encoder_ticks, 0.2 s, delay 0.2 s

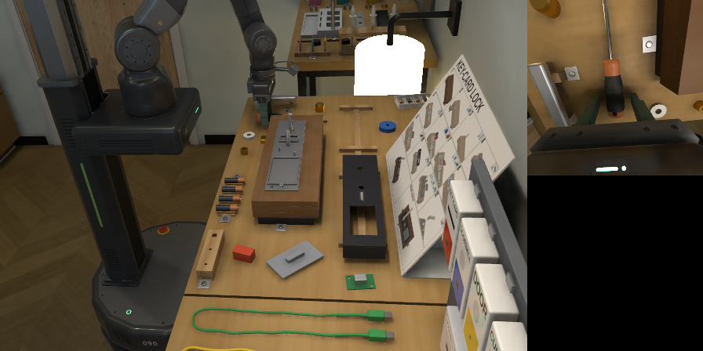R joints -21 45 120 0 15 23, 377 50 22, 0 0 -100, -4 -100 0, 56. Torso joints 486. Camera 584 -1263 721, -14 81 -56, 99 12 -8
1813,2558,3413,2052,2223,2304,56,486

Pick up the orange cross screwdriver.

1812,2574,3412,2053,2207,2305,56,486
